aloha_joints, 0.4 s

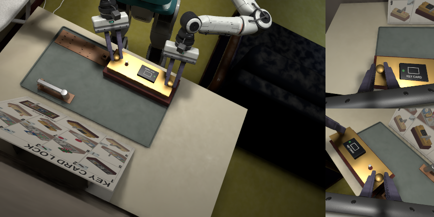R joints 82 34 -86 126 -125 78 64, 451 -27 115, 48 28 -84, 50 -87 0, 26. L joints 68 55 -68 126 -129 87 66, 504 217 115, 55 0 -84, 0 -100 0, 26. Torso joints 390. Base. Camera 944 121 1044, -33 9 -94, -21 96 16
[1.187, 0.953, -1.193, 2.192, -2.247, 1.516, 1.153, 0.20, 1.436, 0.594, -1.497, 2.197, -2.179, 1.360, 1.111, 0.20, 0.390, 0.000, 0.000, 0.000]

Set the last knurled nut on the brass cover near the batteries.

[1.170, 0.954, -1.203, 2.190, -2.267, 1.500, 1.156, 0.13, 1.434, 0.592, -1.500, 2.191, -2.175, 1.358, 1.107, 0.13, 0.389, 0.000, 0.000, 0.000]
